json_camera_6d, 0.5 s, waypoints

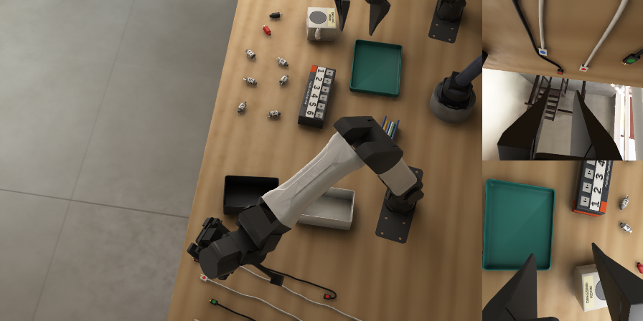R 279 -318 1935, -24 83 51, -95 -8 -31, 75. L -59 207 1652, -59 8 80, -48 77 -42, 33. Camera 1556, 2 -54 -84
{"right": {"position": [0.279, -0.318, 1.935], "rotation": [0.210, 0.557, -0.804, -0.948, -0.085, -0.307], "gripper": 0.075}, "left": {"position": [-0.059, 0.207, 1.652], "rotation": [0.652, 0.635, 0.415, -0.478, 0.769, -0.425], "gripper": 0.033}}

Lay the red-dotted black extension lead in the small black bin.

{"right": {"position": [0.279, -0.318, 1.935], "rotation": [0.210, 0.557, -0.804, -0.948, -0.085, -0.307], "gripper": 0.075}, "left": {"position": [-0.084, 0.203, 1.693], "rotation": [0.622, 0.669, 0.407, -0.512, 0.741, -0.435], "gripper": 0.033}}
